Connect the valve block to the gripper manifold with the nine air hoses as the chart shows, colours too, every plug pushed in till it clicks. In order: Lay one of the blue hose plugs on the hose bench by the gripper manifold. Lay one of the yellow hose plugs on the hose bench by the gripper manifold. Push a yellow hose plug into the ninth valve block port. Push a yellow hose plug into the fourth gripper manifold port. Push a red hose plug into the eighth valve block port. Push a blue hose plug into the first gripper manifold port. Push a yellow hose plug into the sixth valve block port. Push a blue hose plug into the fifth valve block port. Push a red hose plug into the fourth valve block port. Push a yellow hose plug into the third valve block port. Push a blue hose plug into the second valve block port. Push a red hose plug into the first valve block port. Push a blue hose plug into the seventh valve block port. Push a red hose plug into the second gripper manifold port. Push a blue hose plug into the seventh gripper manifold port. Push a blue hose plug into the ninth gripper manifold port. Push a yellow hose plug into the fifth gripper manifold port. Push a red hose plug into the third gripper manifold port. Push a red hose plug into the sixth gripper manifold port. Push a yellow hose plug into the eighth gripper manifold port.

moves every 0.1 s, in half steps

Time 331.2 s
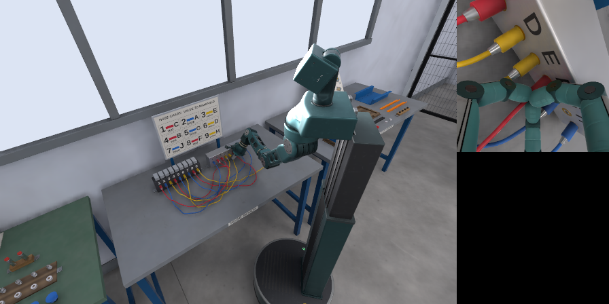C538 R492747558467580550551471581001t500490637i504503632m490506638e541697483

R496498506m522487479
R500498500t500512490i493496493m516491485
R502498496t500501496i503502500m504498494
R505498490t500492499i511506503m495503498
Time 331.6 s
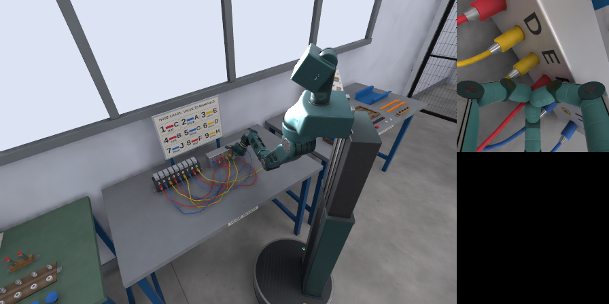C538 R493747558467579551551470580002t500490637i505503633m490506637e542700480

R509496485t500491500i511506504m493504499
R524474474500504500500t500490501m492505500
R540454469500512500500t500493501m493504502
R552460480500522500500t500498500m498501501
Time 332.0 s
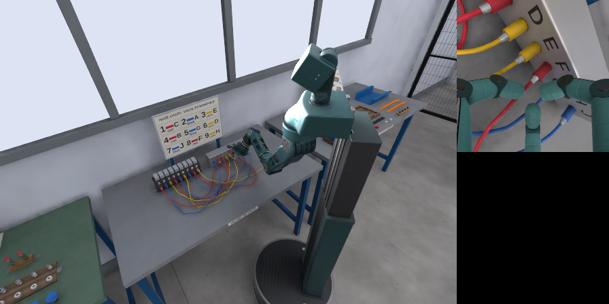C538 R498741553469579553555470578022t500479637i515509636m483510636e545704475

R559482492498532500500t500502500
R560496500498536500500m502499500
R560502502498536498500
R558502502498536498500
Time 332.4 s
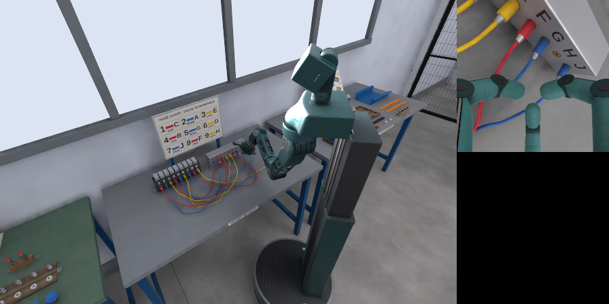C538 R511739553483580558572470562021t500481637i516509636m483510637e549708470

R558504502498536500500
R558504504500536500500
R558504502500536500500
R558504502498536500500
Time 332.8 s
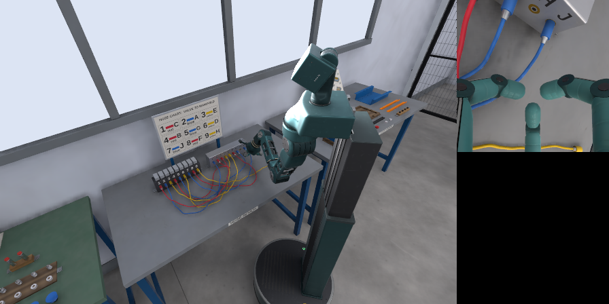C538 R524740553499581559587471541021t500481637i516509636m484509637e553710465

R558504504498534500500
R558504504500536500500
R558504502500536500500
R558504502498536498500
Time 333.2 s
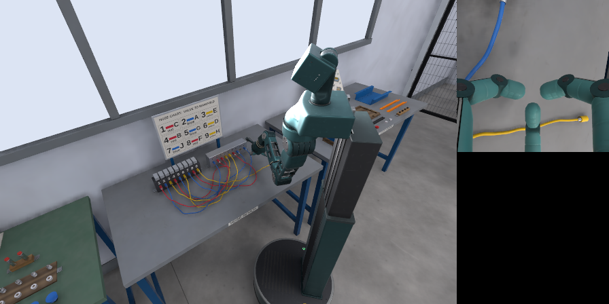C538 R538741554514581557594472517020t500481637i516509636m484509637e555712463

R558504504498536500500
R558504504500534500500
R560504504500534500500
R560504504498536500500
